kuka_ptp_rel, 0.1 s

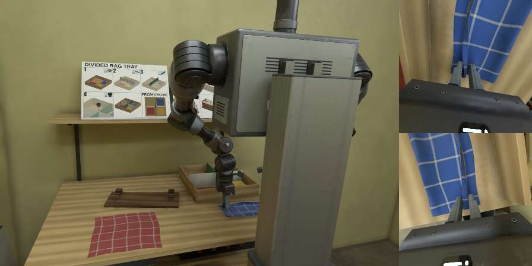R joints 44 37 -90 86 -44 -16 31, 404 -196 22, -1 34 -94, 100 3 0, 16. L joints 61 -1 -120 73 -48 -19 75, 395 3 21, 0 -10 -99, -100 -2 0, 16. Torso joints 933. Base. Camera -667 417 614, 95 -24 -22, -24 -97 4

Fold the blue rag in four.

R: PTP_REL {A1 0.42, A2 -0.52, A3 0.12, A4 -1.25, A5 -0.35, A6 0.73, A7 -0.28}
L: PTP_REL {A1 0.13, A2 -0.17, A3 0.11, A4 -1.25, A5 0.09, A6 0.92, A7 -0.80}
